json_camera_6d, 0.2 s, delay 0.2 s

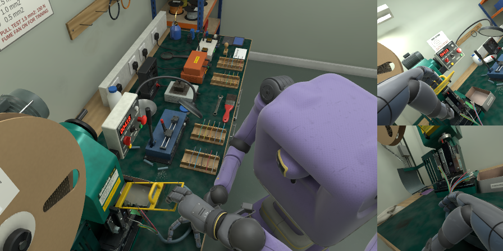R -15 402 966, -17 95 -28, -99 -17 3, 83, tips 17 -11 104, 26 92 107, 7 92 107. L -12 214 716, -39 38 84, 72 69 2, 57, tips 17 -10 108, 26 -82 108, 7 -82 108. Camera 1000, 0 -70 -72
{"right": {"position": [-0.015, 0.402, 0.966], "rotation": [0.016, -0.280, -0.960, -0.985, -0.168, 0.032], "gripper": 0.083, "thumb": [0.017, -0.011, 0.104], "index": [0.026, 0.092, 0.107], "middle": [0.007, 0.092, 0.107]}, "left": {"position": [-0.012, 0.214, 0.716], "rotation": [0.573, -0.611, 0.546, 0.720, 0.693, 0.019], "gripper": 0.057, "thumb": [0.017, -0.010, 0.108], "index": [0.026, -0.082, 0.108], "middle": [0.007, -0.082, 0.108]}}

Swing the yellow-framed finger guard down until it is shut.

{"right": {"position": [-0.015, 0.406, 0.969], "rotation": [0.015, -0.280, -0.960, -0.985, -0.168, 0.033], "gripper": 0.083, "thumb": [0.017, -0.011, 0.104], "index": [0.026, 0.092, 0.107], "middle": [0.007, 0.092, 0.107]}, "left": {"position": [-0.011, 0.284, 0.772], "rotation": [0.762, -0.291, 0.578, 0.431, 0.895, -0.118], "gripper": 0.061, "thumb": [0.017, -0.006, 0.107], "index": [0.026, -0.082, 0.107], "middle": [0.007, -0.084, 0.107]}}
